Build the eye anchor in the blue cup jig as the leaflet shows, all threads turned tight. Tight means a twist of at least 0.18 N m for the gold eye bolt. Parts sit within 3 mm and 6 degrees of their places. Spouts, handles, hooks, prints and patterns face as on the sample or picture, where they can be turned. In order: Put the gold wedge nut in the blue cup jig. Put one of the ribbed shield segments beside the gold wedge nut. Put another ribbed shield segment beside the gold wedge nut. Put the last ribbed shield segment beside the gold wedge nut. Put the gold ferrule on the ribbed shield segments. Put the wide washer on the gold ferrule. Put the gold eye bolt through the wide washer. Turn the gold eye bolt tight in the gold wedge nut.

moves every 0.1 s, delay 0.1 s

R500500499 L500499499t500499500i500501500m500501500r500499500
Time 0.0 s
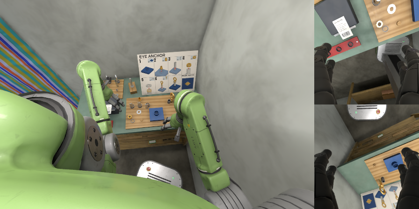C559 R525648300500600500406500533126t518426647i518574647m482574647r482426647e548613232 L432653341500600500594500467126t518574647i518426647m482426647r482574647e453613271

R503500501t500506500i500494500m500494500r500506500 Lt500494500i500506500m500506500r500494500
R508500504t500512500i500489500m500489500r500511500 Lt500488500i500512500m500512500r500488500
R518499511t500511500i500489500m500489500r500511500 Lt500489500i500512500m500512500r500488500
R529499519t500509499i500489499m500489499r500511499 Lt500491500i500511500m500511500r500489500
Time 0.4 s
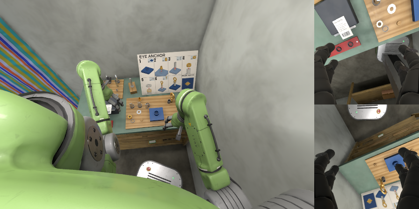C559 R528648302500600500406500533111t518437647i518564647m482564647r482436647e548612233 L432652342500600500594500467110t518563647i518437647m482437647r482563647e453613271

R538499526t500506500i500489500m500489500r500511500 Lt500494500i500511500m500511500r500489500
R544499530t500505500i500489500m500489500r500511500 Lt500495500i500511500m500511500r500489500
R544499530t500505500i500488500m500488500r500512500e504501525 Lt500495500i500511500m500511500r500489500
R542500528t500507500i500489500m500489500r500511500 Lt500493500i500511500m500511500r500489500
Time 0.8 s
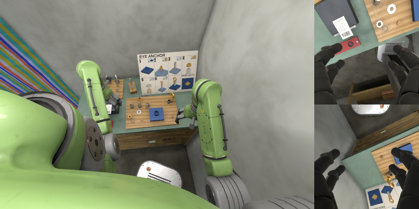C559 R545647314499600499406500533091t518444647i518551647m482551647r482449647e549611242 L432652342500600500594500467091t518556647i518449647m482449647r482551647e453613271

R532500521t500508500i500489500m500489500r500511500 Lt500492500i500511500m500511500r500489500
R521499514t500508500i500488500m500488500r500512500 Lt500492500i500511500m500511500r500489500
R511499506t500509500i500488500m500488500r500512500 Lt500491500i500512500m500512500r500488500
Rt500509500i500488500m500488500r500512500 Lt500491500i500512500m500512500r500488500
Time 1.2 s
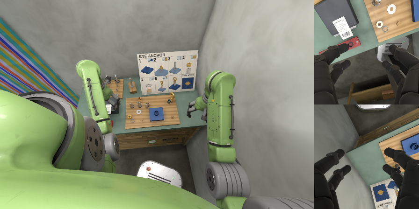C560 R555647320500600499406500533068t518454647i518537647m482537647r482463647e550611248 L432652341500600500594500467068t518546647i518462647m482462647r482538647e453613271

R501499499t500509500i500488500m500488500r500512500 Lt500491500i500512500m500512500r500488500
Rt500510500i500488500m500488500r500512500 Lt500490500i500513500m500513500r500487500
Rt500512500i500494500m500494500r500506500 Lt500488500i500506500m500506500r500494500
Rt500512500i500494500m500494500r500506500 Lt500488500i500506500m500506500r500494500
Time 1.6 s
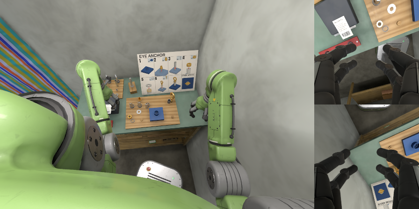C559 R555647320500600500406500533045t518464647i518525647m482525647r482475647e551611248 L432652341500600500594500467045t518536647i518475647m482475647r482525647e453613271

Rt500512500 Lt500488500
R500499498t500504499i500491498m500491498r500510498 L501499498t500495498i500510497m500510497r500490497
Rt500514495i500477491m500477491r500523491 Lt500486495i500523491m500523491r500477491
Rt500501500i500499500m500499500r500501500 Lt500497499i500503499m500503499r500497499
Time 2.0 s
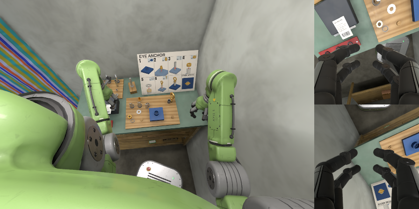C560 R555647320500600500406500533021t518477646i518515645m482515645r482486645e551611248 L432652341500600500594500467020t518522645i518486644m482486644r482514644e453613271

Rt500501501i500507502m500507502r500493502 Lt500500501i500493502m500493502r500507502
Lt500504503
hold
Li500497501m500497501r500503501
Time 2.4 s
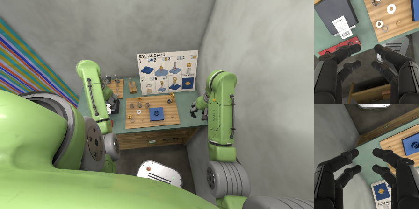C560 R555647320500600500406500533026t518478646i518521647m482521647r482480647e551611248 L432652341500600500594500467025t518521647i518480646m482480646r482520646e453613271

hold
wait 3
B501500504
B505498515
B511496531
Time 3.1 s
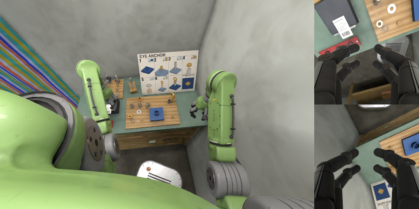C559 R555647320500600500406500533027t518478647i518521647m482521647r482479647e551611249 L432652341500600500594500467027t518521647i518479647m482479647r482521647e453613271

B517495548
B522494560
B525493569
B527492573
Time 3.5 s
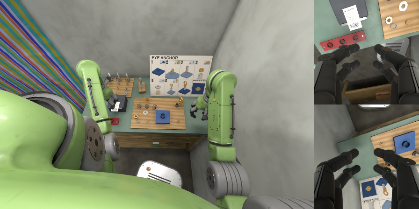C559 R555647321500600500406500533027t518478647i518521647m482521647r482479647e550611247 L432652342500600500594500467027t518521647i518479647m482479647r482521647e453613272

B526493573
B524494567
B520495558
B516495546
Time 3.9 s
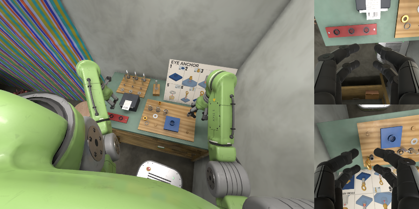C560 R555647320500600500406500533027t518478647i518521647m482521647r482479647e550611245 L432652341500600500594500467027t518521647i518479647m482479647r482521647e453613270

B511496530
B505498513
hold
hold
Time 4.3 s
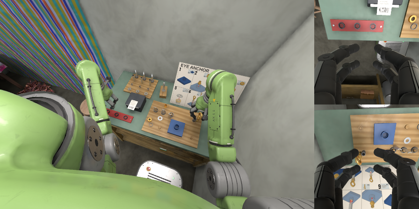C560 R555647320500600500406500533027t518478647i518521647m482521647r482479647e550611247 L432652341500600500594500467027t518521647i518479647m482479647r482521647e453613270

hold
hold
hold
hold
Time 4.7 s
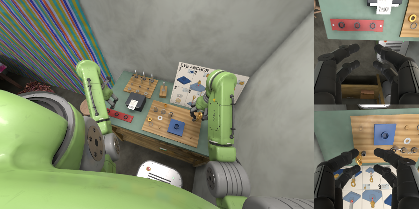C559 R555647320500600500406500533027t518478647i518521647m482521647r482479647e551611248 L432652341500600500594500467027t518521647i518479647m482479647r482521647e453613271

hold
hold
hold
R507504497500497500500 L507501500
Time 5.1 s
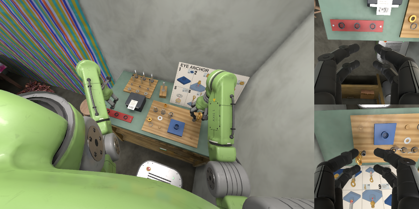C560 R555647320500600500406500533027t518478647i518521647m482521647r482479647e550611248 L432652341500600500594500467027t518521647i518479647m482479647r482521647e453613271

R515510497500492500500e502502499 L516503503e502506502
R524518496500477500500e502500498 L530506508e503508503
R530523495500460500500 L542509512e505507505
R532524494501449500500 L551512514
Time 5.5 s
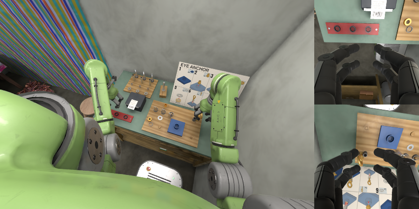C560 R564653319500600499400500502027t518478647i518522647m482522647r482479647e552611246 L444654345500600500594500467026t518521647i518479647m482479647r482521647e455615272

R530524492501445500500 L554514513
R531524490501445500500 L554514514
R532524489501450500500 L553516514
R527520491501467500500 L553517514
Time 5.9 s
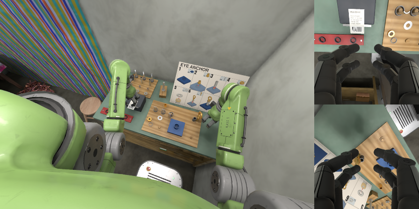C559 R576663316499600500426499433027t518478647i518522647m482522647r482479647e554612243 L465660350499600500594501467026t518521647i518479647m482479647r482521647e458616276

R520514494500484499500 L552519514
R511507497500494499500 L552520514
R504502499 L551522514
L550524514
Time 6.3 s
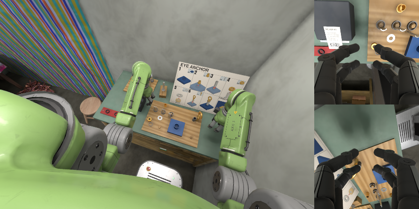C560 R582667314499600500437499423027t518478647i518522647m482522647r482479647e555613243 L484667355499600499594501467026t518521647i518479647m482479647r482521647e462617282

L549526514
L547529513
L544533512
Re500512501 L536538510
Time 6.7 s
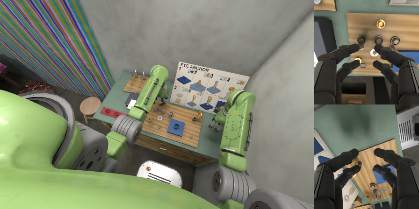C560 R582667314500600500437500423027t518478647i518522647m482522647r482479647e555613242 L506681361499600499594501467026t518521647i518479647m482479647r482521647e472619293

Re500512501 L528539508
L516532504
L507522502
L501511500
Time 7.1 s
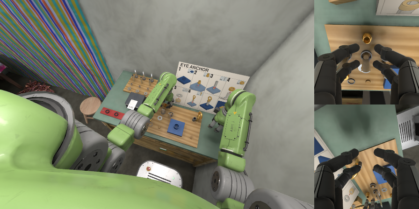C560 R582667314500600500437500423027t518478647i518522647m482522647r482479647e554615242 L514693363499600499594501467026t518521647i518479647m482479647r482521647e476621297

hold
hold
hold
hold
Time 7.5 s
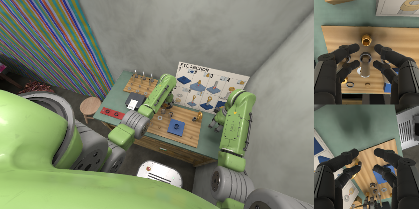C560 R582667314500600500437500423027t518478647i518522647m482522647r482479647e555615243 L515695364500600500594500467026t518521647i518479647m482479647r482521647e477622297

hold
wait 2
L498499499
hold
hold
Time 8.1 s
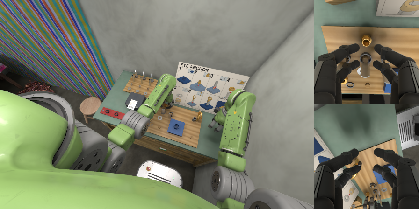C560 R582667314500600500437500423027t518478647i518522647m482522647r482479647e555615243 L514695364500600500594500467026t518521647i518479647m482479647r482521647e477622297

L500500499
L500502500
L500504500
L500508500
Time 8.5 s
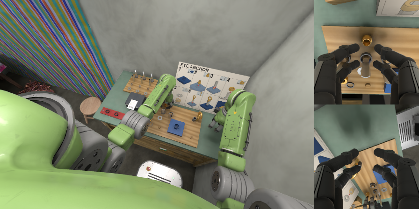C560 R582667314500600500437500423027t518478647i518522647m482522647r482479647e555615243 L514696364500600500594500467026t518521647i518479647m482479647r482521647e477622297

L500514500
L499515500
L499512500
L499506499
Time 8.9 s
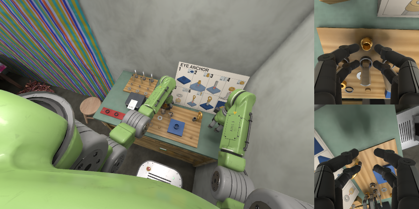C560 R582667314500600500437500423027t518478647i518522647m482522647r482479647e555615243 L514700364500600500594500467026t518521647i518479647m482479647r482521647e477623298

hold
L500500499
hold
hold
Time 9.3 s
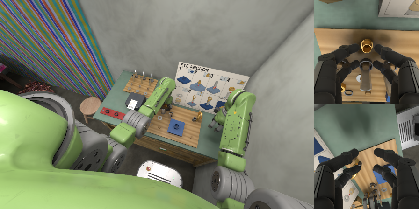C560 R582667314500600500437500423027t518478647i518522647m482522647r482479647e555615243 L514702364500600500594500467026t518521647i518479647m482479647r482521647e477623298

L499499499t500494500i500505500m500505500r500495500
hold
Lt500494500i500505500m500505500r500495500
Lt500498499i500502499m500502499r500498499
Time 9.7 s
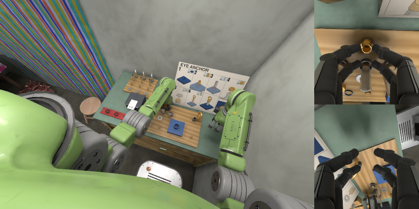C560 R582667314500600500437500423027t518478647i518522647m482522647r482479647e555615243 L514702364500600500594500467017t518516647i518483647m482483647r482517647e477623298

Lt500495498i500507498m500507498r500493498
Lt500495498m500507498r500493498
L500495499
L500487499i500506498
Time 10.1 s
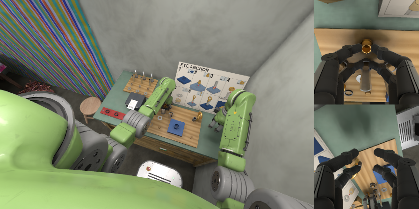C560 R582667314500600500437500423027t518478647i518522647m482522647r482479647e555615243 L514702364500600500594500467013t518514646i518485646m482489645r482511645e477623298

L500473498500502500500
L499457497500506500500t500496499i500507498e497493495
L500446494500511500500e497491494
Re500504501 L502441489500517500500
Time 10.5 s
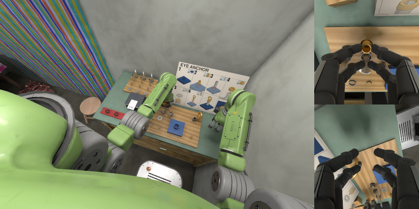C560 R582667314500600500437500423027t518478647i518522647m482522647r482479647e555615242 L514690363500600500592500462013t518514646i518485646m482490645r482510645e476622296

L505446480500521500500
L508457470499524500500i500505498m500499500r500501500
L512476460499526500500t500497499i500504499
L516497453499527501500i500503499m500498501r500502501
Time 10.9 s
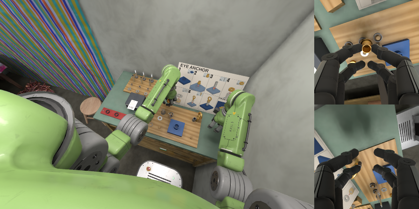C560 R582668314499600500437500423027t518478647i518522647m482522647r482479647e555617243 L518670352501600501574500433013t518514647i518485646m482490645r482510645e474618288

L517517451499527501500
L516529453499525500500i500504499
L515536456499521500500
L515539460499517500500r500501500
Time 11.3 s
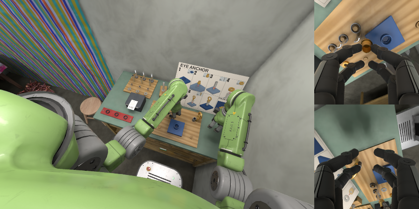C559 R582668314500600500437500423027t518478647i518522647m482522647r482479647e555617243 L524680334500600501546501411014t518514647i518484647m482489645r482511645e472624277

L512535467499511500500t500498499i500503499m500499500
L508526477500506499500e496512490
L504514487m500498500r500501500e497508494
L501506494t500497499i500504499m500501500r500499500e499504498
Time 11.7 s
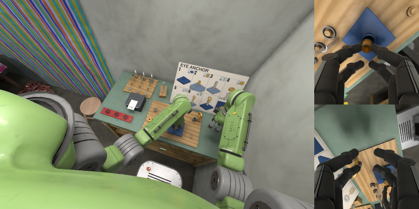C560 R582667314500600500437500423027t518478647i518522647m482522647r482479647e555617243 L528691323500600500536500407014t518514646i518484647m482488645r482512645e470628273

Lt500496499i500506498m500503499r500497499e500501500
Lt500495499i500507498
Lm500503499r500497499
L499500499500500501500t500496499i500505498m500501500r500499500
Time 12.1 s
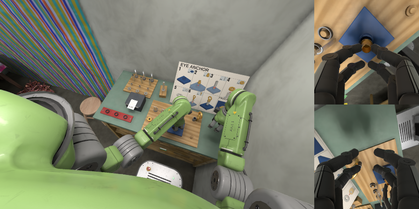C560 R582667314500600500437500423027t518478647i518522647m482522647r482479647e555616243 L528691323500600500536500407013t518514647i518485647m482490645r482510645e470628272

L500502499501499502500t500497499m500498501r500502501
L501505500501499502500t500498499i500503499m500497501r500503501
L500508500m500497501r500503501
L499511499i500502499
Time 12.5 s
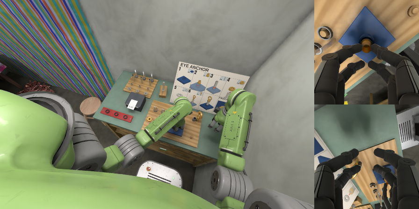C559 R582667314500600500437500423027t518478647i518522647m482522647r482479647e555617243 L529693323498600501537502407014t518514647i518485647m482488645r482512645e471629273

L499512499t500498499m500498500r500502500
L499508499
Lm500499500r500502500
Lt500497500i500505499m500501500r500499500
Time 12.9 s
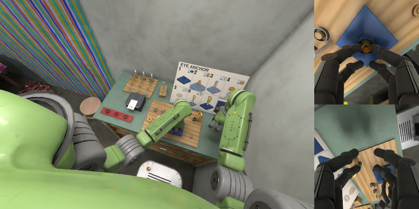C560 R582667314500600500437500423027t518478647i518522647m482522647r482479647e555617243 L529696323498600501537502407014t518514646i518484647m482487646r482513645e471630273

Lt500496499i500508498m500504499r500496499
Lm500505499r500495499
R499500499500498500500 L499501500500500501500t500498499i500504499m500501500r500499500
R499500498500495500500 Lt500501500i500499500m500497501r500503501
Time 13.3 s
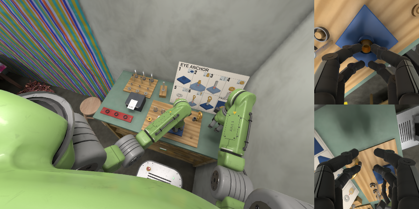C559 R582667314500600500437500423027t518478647i518522647m482522647r482479647e555617243 L529696323498600501537502407013t518514647i518485647m482490645r482510645e471630273

R498500498500489500500 L499497500t500501500i500498500m500495501r500505501
R498499497500482500500 L499489500t500502500i500498500m500495501r500505501
R498499497500481500500 L493480506500503500500t500502500i500497500m500496500r500504500
R498499497500485500500 L481474516500508500500t500506500i500495500m500494500r500506500
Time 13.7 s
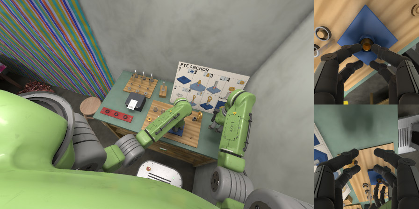C560 R581667313499600500455499411027t518478647i518522647m482522647r482479647e554616242 L528692324497600501536502407018t518516647i518482647m482485646r482515646e471628273

R498499497500491500500 L468476527499516500500i500497500
L459480538499525499500m500496501r500504501
L454487544499532499500
L452492546499536500500m500498501
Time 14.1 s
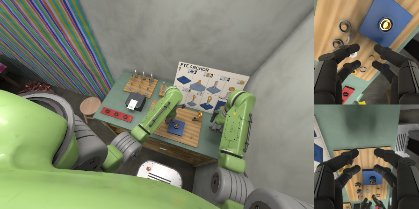C559 R581667313499600500462499407027t518478647i518522647m482522647r482479647e554615242 L515685337499600500511500401026t518521647i518479647m482481646r482520646e468627275

R500500500 L454496546500534500500m500499500r500501500
L455500544500529500500
L462504535500520500500
L474507523500511500500
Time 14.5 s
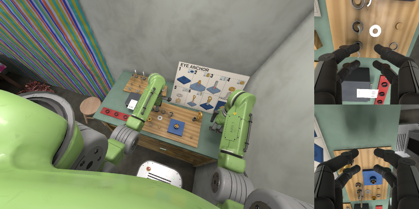C560 R581667313499600500462499407027t518478647i518522647m482522647r482479647e554615242 L495684356500600499465499406026t518521647i518479647m482479647r482521647e466628285

L486507512
L495503504501501501500
L499500500
hold
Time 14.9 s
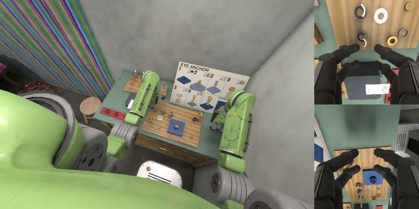C560 R581667313499600500462499408027t518478647i518522647m482522647r482479647e554615242 L492686360500600499461499408026t518521647i518479647m482479647r482521647e466628288

hold
hold
L500502499t500497500i500504500m500503500r500497500
L500504499t500495500i500506500m500505500r500495500
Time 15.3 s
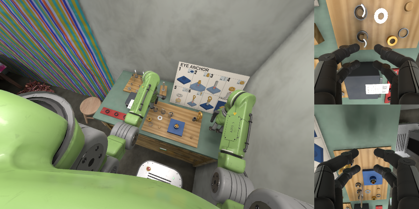C560 R581667313499600500462499408027t518478647i518522647m482522647r482479647e554615242 L492686360499600500461499408025t518520647i518480647m482480647r482521647e466628287

L500505499t500495500
L500505500501501499500t500495500i500505500m500505500r500495500
L500505500t500499500i500503499m500502500r500499500
L500506500t500495498i500508497m500507498r500493498
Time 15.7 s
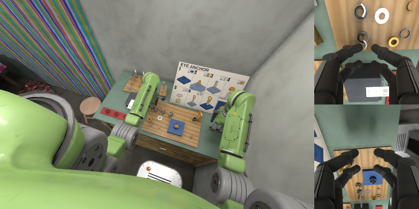C560 R581667313499600500462499408027t518478647i518522647m482522647r482479647e554615242 L492689360500600500460500408013t518515647i518486647m482485647r482515647e465629287

L499507499t500498500i500501500m500502500r500498500
L499508499t500497499i500503499m500503499r500497499
L500508499t500497499i500504498m500504498r500496498
L500506499t500501501i500498501m500499501r500500501
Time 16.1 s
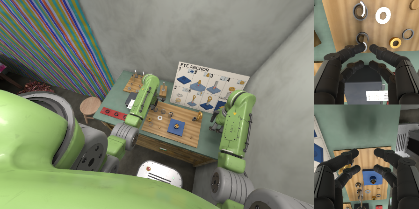C560 R581667313499600500462499408027t518478647i518522647m482522647r482479647e554615242 L492692360500600500460500408006t518511646i518490645m482489645r482512645e465630287

L500503499
Lt500502501i500496502
hold
hold
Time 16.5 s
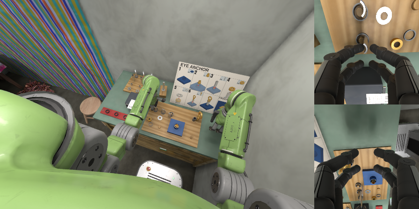C560 R581667313499600500462499408027t518478647i518522647m482522647r482479647e554615242 L492693360500600500460500408009t518513647i518487647m482487647r482513647e465630287

hold
hold
hold
Lt500495500i500505500m500506500r500494500
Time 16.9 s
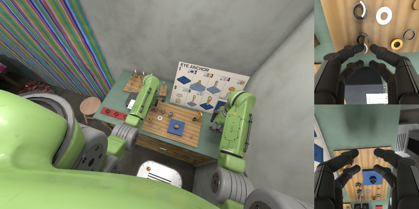C560 R581667313499600500462499408027t518478647i518522647m482522647r482479647e554615242 L492693360500600500460500408010t518513646i518487647m482487647r482513647e465630287

hold
Lt500495500i500505500r500494500
Lt500495500i500506500m500505500r500495500
L499497499t500498499i500504498m500503498r500496498
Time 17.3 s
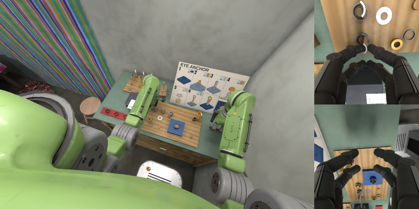C560 R581667313499600500462499408027t518478647i518522647m482522647r482479647e554615242 L492693360500600500460500408002t518508647i518491647m482492647r482507647e465630287

L499491499t500496497i500508496m500508496r500493496
L500482499500499500500t500496497r500493496
L502473498t500493498i500509497m500509497r500492497
L507465492500495500500t500493498i500508497
